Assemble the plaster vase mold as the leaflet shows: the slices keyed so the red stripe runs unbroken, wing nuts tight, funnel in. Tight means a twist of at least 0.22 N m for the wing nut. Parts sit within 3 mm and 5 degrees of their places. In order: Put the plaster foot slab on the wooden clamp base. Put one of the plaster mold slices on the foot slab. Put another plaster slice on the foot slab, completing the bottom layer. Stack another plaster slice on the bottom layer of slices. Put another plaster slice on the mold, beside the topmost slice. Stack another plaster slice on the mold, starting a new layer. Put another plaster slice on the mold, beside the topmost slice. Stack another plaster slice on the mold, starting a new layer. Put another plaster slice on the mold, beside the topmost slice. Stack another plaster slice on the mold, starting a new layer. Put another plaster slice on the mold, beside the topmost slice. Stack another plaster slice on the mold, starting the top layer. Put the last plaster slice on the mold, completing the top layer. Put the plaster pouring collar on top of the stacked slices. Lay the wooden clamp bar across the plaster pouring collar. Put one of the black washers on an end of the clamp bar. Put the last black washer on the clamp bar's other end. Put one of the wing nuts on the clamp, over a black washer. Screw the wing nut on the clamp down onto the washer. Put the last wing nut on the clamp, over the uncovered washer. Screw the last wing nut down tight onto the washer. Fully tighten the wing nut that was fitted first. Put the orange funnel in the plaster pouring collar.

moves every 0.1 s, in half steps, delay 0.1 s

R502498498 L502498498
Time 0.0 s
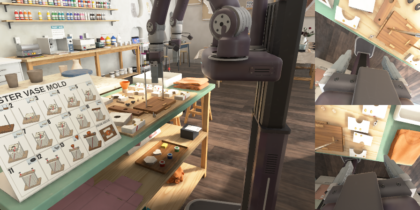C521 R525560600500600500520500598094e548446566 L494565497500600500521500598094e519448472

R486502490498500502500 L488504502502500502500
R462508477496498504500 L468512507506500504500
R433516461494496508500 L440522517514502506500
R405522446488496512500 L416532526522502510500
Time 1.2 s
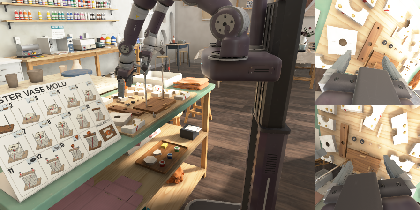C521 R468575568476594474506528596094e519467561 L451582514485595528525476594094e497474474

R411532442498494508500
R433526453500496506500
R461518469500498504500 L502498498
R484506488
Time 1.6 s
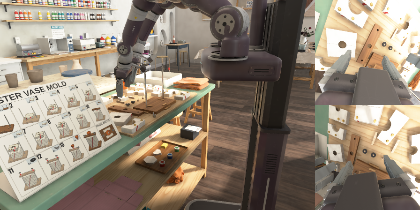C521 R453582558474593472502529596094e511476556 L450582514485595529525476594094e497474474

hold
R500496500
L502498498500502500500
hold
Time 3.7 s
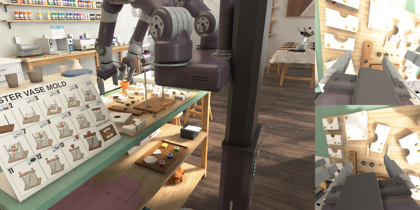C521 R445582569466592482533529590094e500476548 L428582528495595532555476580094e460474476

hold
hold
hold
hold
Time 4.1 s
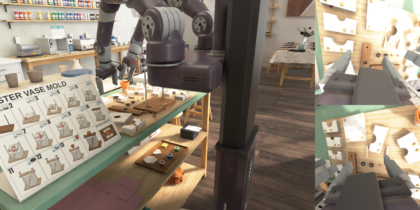C521 R446581570465592483534529589094e500476548 L429581529495595532556476579094e459474476

hold
hold
hold
hold
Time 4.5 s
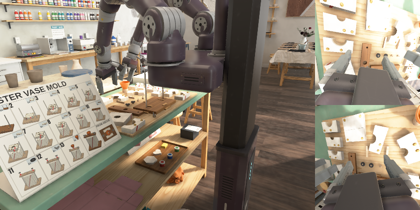C521 R445582570466592483534529589094e499476548 L428582529496595532556476579094e459474476

hold
hold
R500506498e498510500 L500506498e498510500
R500520498e498524500 L500520498e498524500
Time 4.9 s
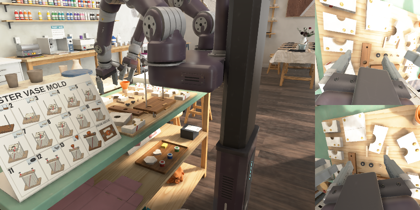C521 R446582570466592483534529589094e499477548 L429582529495595532556476579094e459475476

R500532496e498536500 L500532496e498536500
R500530498e500536500 L500532496e498536500
R502520498e500526500 L502520498e500526500
L502506498
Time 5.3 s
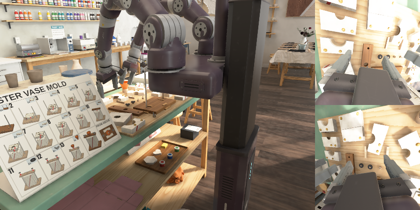C521 R445588570466592483534529589094e499483548 L428588529496595532556476579094e459481476

hold
hold
hold
hold
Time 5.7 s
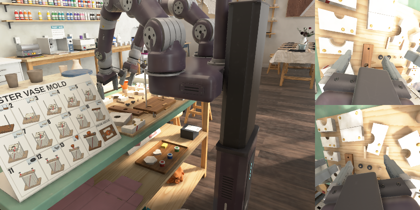C521 R446589570466592483534529589094e499483548 L429589529496595532556476579094e459481476

R482504496500500502500 L486504510502500500500
R460510493500498504460 L470510525506502502460
R438518491498498508460 L451518543514502502460
R420524491496498514462 L437522555520502502460
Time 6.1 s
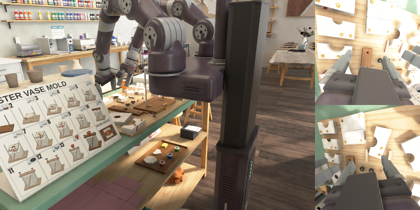C521 R438591569463591482533531589054e496488548 L423591535495593536557473578062e456487477

R414530488496498516500 L435528561524502504480
R420532489496498516500 L441532561524500504500
R440532489 L457534547516500504500
R464530491500498506500 L475530530
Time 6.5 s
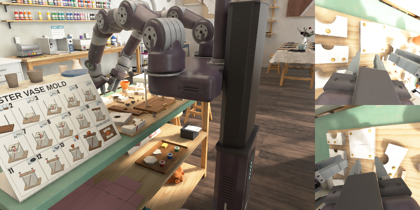C521 R421598567456587478528537589042e490503547 L410598547494587548559464573042e450504478

R484518494 L490518514504500502500
hold
hold
hold
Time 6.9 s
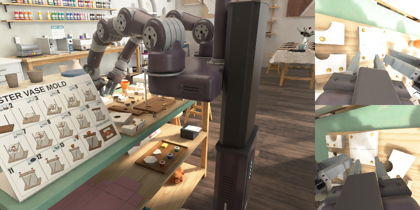C521 R419601566455586478527537589042e489507547 L409601549493587550559464572042e450509479

hold
hold
hold
L502496496
hold
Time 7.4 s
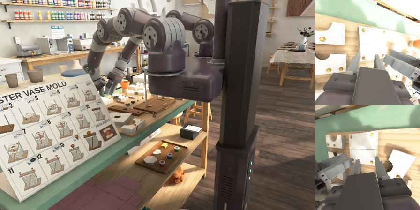C521 R419601566455586478527537589042e489507547 L408601549493586550559463572042e450509479

hold
hold
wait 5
L502496496
hold
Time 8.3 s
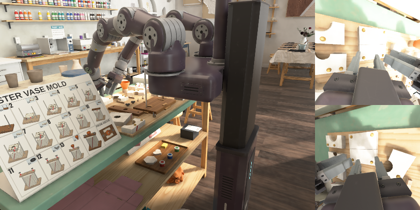C521 R419601566455586478527537589042e489507547 L409600549493586550559463572042e450508479

L502498496
hold
L502498496
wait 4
R500510500502500502500 L502510498502500500500
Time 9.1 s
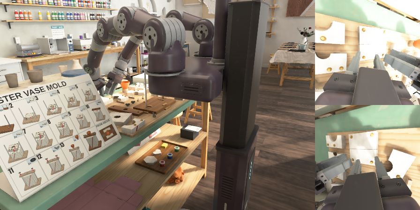C521 R419601566455586478527537589042e489507547 L409600548493586550559463572042e450508479

R498522500 L502520500
R500528500 L500526498
R502526498502500500500 L500522498
R502520498 L502520498
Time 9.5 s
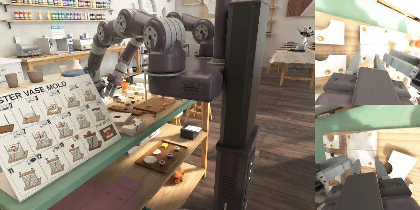C521 R419606567454586478527536589042e488512547 L409605549493586550559463572042e450513479

R502512498 L502512498
R502506498 L502506496
hold
R498498492 L504498502
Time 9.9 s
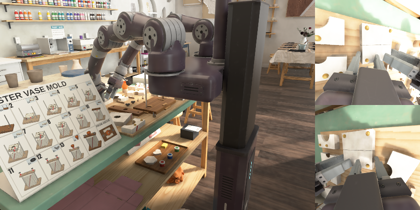C521 R419609567454586479527536589042e488514547 L409608549493586550559463572042e450515479

R496498488 L506498506
R494498486 L508498510
R494498482 L510498514
R494498482 L510498512502502500500
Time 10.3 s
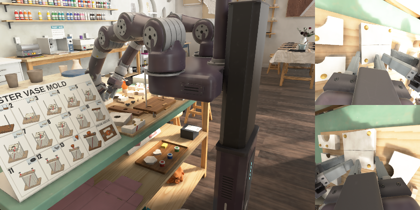C521 R418609566454587480528535589045e488513546 L409608550492586550559464572045e450516480

L510498510
R494496482 L510494510
R496490482 L510488510
R496480482496496502506 L510478510504504498506
